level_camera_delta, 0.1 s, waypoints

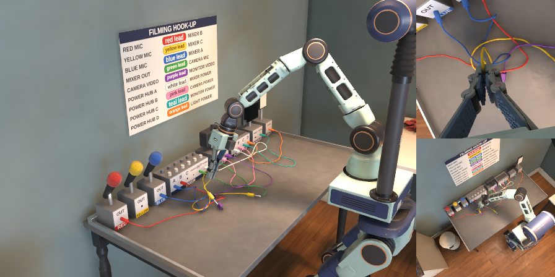R -8 762 1463, -33 94 -8, 64 28 71, 2. Base. Camera 899, -1 39 92, 100 3 0

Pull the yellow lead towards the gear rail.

R496503524507466496498 B500500500
